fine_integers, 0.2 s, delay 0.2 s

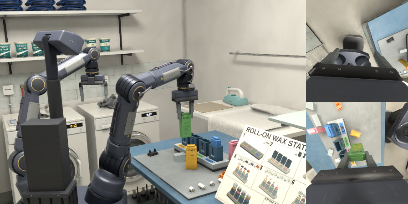R 215 -507 246, 0 0 -100, -39 92 0, 47. L 373 -56 311, 0 0 -100, 0 -100 0, 110. Base. Camera -1294 -471 622, 98 7 -20, 6 -100 -4
21509,-50685,24585,-6256,30773,3,4746,37327,-5552,31129,-31392,2,27,11000,0,0,0

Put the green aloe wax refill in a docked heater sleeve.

22308,-52220,26614,-10250,29722,-73,4261,37338,-5551,31128,-31406,1,15,11000,14,-5,5
